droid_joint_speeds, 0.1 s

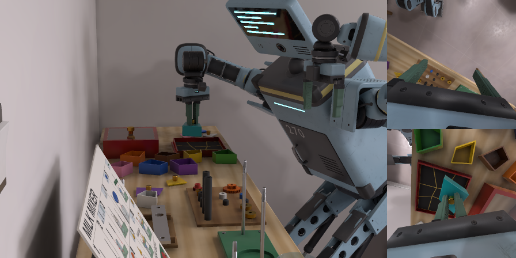R joints 152 54 -99 123 -70 92 -31, 426 -230 119, 0 0 -100, 99 16 0, 15. L joints 38 118 31 118 -49 103 -140, 345 365 258, 0 0 -100, 0 100 0, 110. Torso joints 273. Base. Camera 1313 1566 537, -43 -87 -22, -90 44 1

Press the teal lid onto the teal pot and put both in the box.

[-0.05, 0.44, 0.01, 0.01, -0.13, 0.18, -1.09, 1.00, -0.01, 0.00, -0.01, 0.00, -0.01, -0.01, 0.00, 0.00, 0.002, 0.000, 0.000, 0.00]
